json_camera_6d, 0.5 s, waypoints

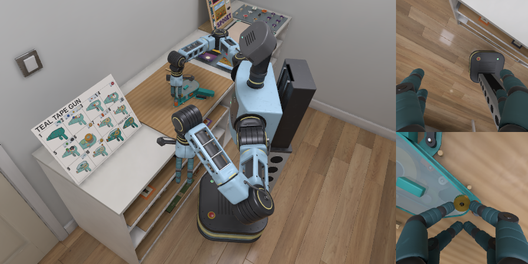R -116 -205 1508, -6 66 75, -2 75 -66, 19, tips 18 -18 130, 19 18 130, -19 9 130, -19 -6 130. L -44 109 957, -5 66 75, 4 -75 66, 112, tips 19 66 131, 19 -66 131, -19 -66 131, -19 66 131. Base. Camera 1064, 6 -66 -75
{"right": {"position": [-0.116, -0.205, 1.508], "rotation": [0.998, 0.051, 0.031, -0.018, 0.748, -0.663], "gripper": 0.019, "thumb": [0.018, -0.018, 0.130], "index": [0.019, 0.018, 0.130], "middle": [-0.019, 0.009, 0.130], "ring": [-0.019, -0.006, 0.130]}, "left": {"position": [-0.044, 0.109, 0.957], "rotation": [-0.998, -0.070, -0.011, 0.045, -0.746, 0.665], "gripper": 0.112, "thumb": [0.019, 0.066, 0.131], "index": [0.019, -0.066, 0.131], "middle": [-0.019, -0.066, 0.131], "ring": [-0.019, 0.066, 0.131]}, "base": [0.000, 0.000, 0.000]}

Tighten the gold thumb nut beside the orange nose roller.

{"right": {"position": [-0.114, -0.205, 1.508], "rotation": [0.998, 0.050, 0.033, -0.015, 0.746, -0.666], "gripper": 0.031, "thumb": [0.018, -0.023, 0.131], "index": [0.019, 0.023, 0.131], "middle": [-0.019, 0.025, 0.131], "ring": [-0.019, -0.024, 0.131]}, "left": {"position": [-0.043, 0.109, 0.957], "rotation": [-0.998, -0.069, -0.011, 0.044, -0.746, 0.665], "gripper": 0.112, "thumb": [0.019, 0.066, 0.131], "index": [0.019, -0.066, 0.131], "middle": [-0.019, -0.066, 0.131], "ring": [-0.019, 0.066, 0.131]}, "base": [0.000, 0.001, 0.000]}
